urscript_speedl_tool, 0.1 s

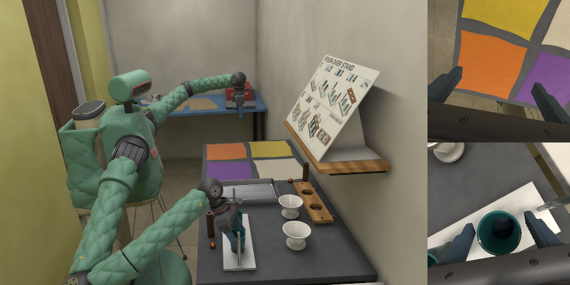R 52 734 897, 45 88 -13, -28 0 -96, 78. L 128 551 1813, 0 100 0, 6 0 -100, 110. Base. Camera 1626, -2 38 93, 100 6 0

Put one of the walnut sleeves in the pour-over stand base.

speedl(in_tool([-0.004, 0.001, -0.051, 0.00, 0.00, 0.00]), a=5) # right
rq_move(73) # right
speedl(in_tool([0.000, 0.000, 0.000, 0.00, 0.00, 0.00]), a=5) # left
rq_move(0) # left
set_base([0.000, 0.000, 0.00])
